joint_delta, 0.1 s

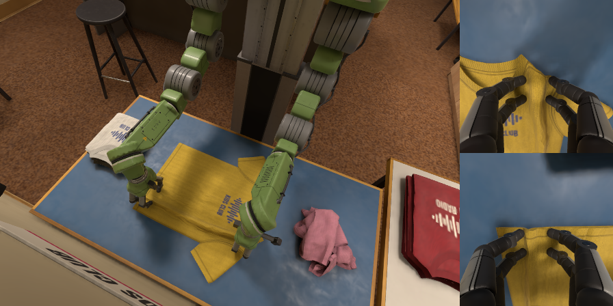R joints -2 7 56 32 141 117 -38, 576 -177 836, 0 0 -100, -100 -1 0, 36, tips 18 -26 146, 18 25 146, -18 25 146, -18 -25 146. L joints -1 11 38 54 134 128 -44, 571 187 835, 1 0 -100, 100 1 1, 35, tips 18 27 146, 18 -24 146, -18 -24 146, -18 24 146. Torso joints 718. Base. Camera 754 165 1615, -50 -18 -85, -42 91 6

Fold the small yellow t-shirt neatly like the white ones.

R500503496498502498501514t500494501i500508501m500508501r500492501 L499501496498501497503514t500505500i500491501m500491501r500509500
